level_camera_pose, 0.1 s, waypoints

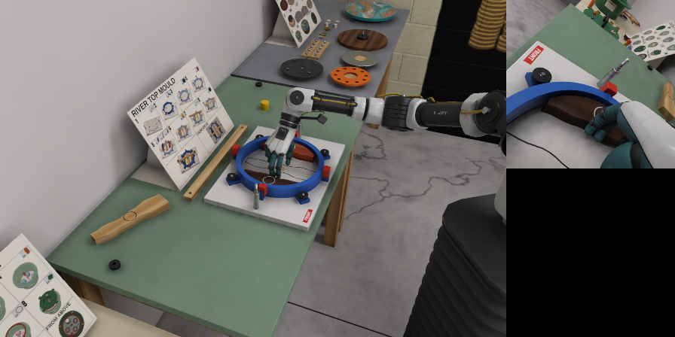R 88 916 1178, 0 100 -1, -54 -1 -84, 59, tips 15 10 124, 24 84 125, 6 84 125, -10 40 66, -21 39 59. Base. Camera 970, 0 61 79, 100 1 0
R522729545500600499446499416059t500500500i500500500m500500500r500500500l500500500 B500500500

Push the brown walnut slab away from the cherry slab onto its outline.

R523728546500600499446499416059t500499500m499500500l501500499
